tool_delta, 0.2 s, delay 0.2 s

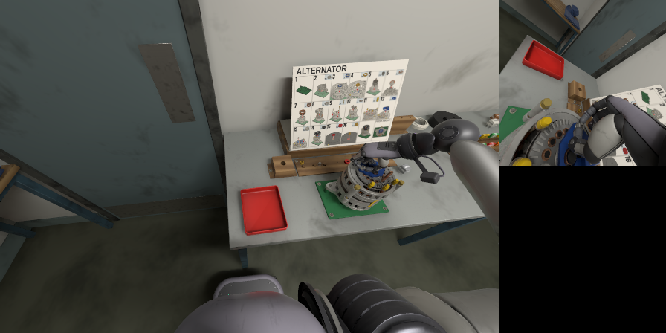R 336 447 312, 0 100 0, -85 0 52, 3, tips 15 27 91, 15 49 92, 6 37 62, -8 34 55. Base. Head -6 54. Camera 614, 0 81 58, 100 0 0

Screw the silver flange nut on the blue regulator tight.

R500499501501500569497t500508496i501491496m500500495r500500497 B500500500
